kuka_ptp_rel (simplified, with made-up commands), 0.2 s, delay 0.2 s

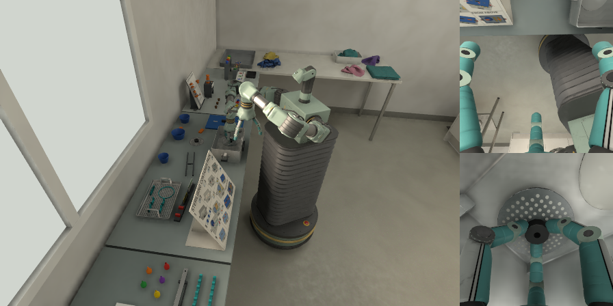R joints 86 57 -96 126 -128 101 -137, 391 -258 38, 0 0 -100, 100 -7 0, 25, tips 0 -20 146, 19 11 146, -17 10 146. L joints 122 25 -89 94 -105 127 -62, 442 91 344, 0 0 -100, 0 -100 0, 142, tips 0 82 147, 71 -41 147, -71 -41 147. Torso joints 324. Base. Camera 951 1169 1143, -28 -73 -63, -94 35 2

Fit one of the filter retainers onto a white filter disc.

R: PTP_REL {A1 -0.25, A2 -0.02, A3 -0.11, A4 -0.10, A5 -0.17, A6 -0.26, A7 0.08}
R: GRIP(10.4)
L: PTP_REL {A1 -0.01, A2 -0.03, A3 -0.02, A4 -0.06, A5 -0.01, A6 0.00, A7 -0.04}
